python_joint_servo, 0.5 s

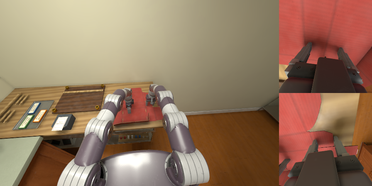R joints -1 83 3 42 5 51 -3, 610 -164 15, 0 7 -100, 1 -100 -7, 56. L joints -16 82 3 47 0 49 -73, 582 39 15, 0 1 -100, -100 -1 0, 90. Torso joints 865. Base. Camera 17 -8 840, 67 -6 -74, -9 -100 0
right.servo_j([-0.016, 1.456, 0.059, 0.737, 0.093, 0.887, -0.048])
right.gripper.move(0.056)
left.servo_j([-0.281, 1.427, 0.050, 0.820, -0.008, 0.847, -1.276])
left.gripper.move(0.090)
torso.move(0.865)
base.move(0.000, 0.000, 0.000)

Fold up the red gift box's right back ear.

right.servo_j([-0.046, 1.359, 0.074, 0.804, 0.101, 0.898, -0.026])
right.gripper.move(0.055)
left.servo_j([-0.282, 1.463, 0.047, 0.795, -0.010, 0.842, -1.273])
left.gripper.move(0.091)
torso.move(0.864)
